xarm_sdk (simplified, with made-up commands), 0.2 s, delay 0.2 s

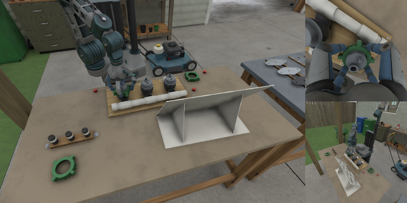R 355 3 89, 0 0 -100, -27 -96 0, 82, tips 0 -51 157, 52 0 157, 0 50 157, -49 0 157. Base. Camera 1021 -12 647, -67 19 -72, 28 96 -1
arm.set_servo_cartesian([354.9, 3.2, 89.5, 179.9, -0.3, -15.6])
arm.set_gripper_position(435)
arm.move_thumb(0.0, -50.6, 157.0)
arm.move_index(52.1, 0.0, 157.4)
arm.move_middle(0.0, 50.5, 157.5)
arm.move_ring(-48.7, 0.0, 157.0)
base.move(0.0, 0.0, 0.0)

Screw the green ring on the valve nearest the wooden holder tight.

arm.set_servo_cartesian([356.1, 6.3, 106.6, 180.3, -0.3, 10.4])
arm.set_gripper_position(486)
arm.move_thumb(0.0, -55.0, 157.0)
arm.move_index(56.9, 0.0, 157.5)
arm.move_middle(0.0, 55.3, 157.7)
arm.move_ring(-53.3, 0.0, 157.1)
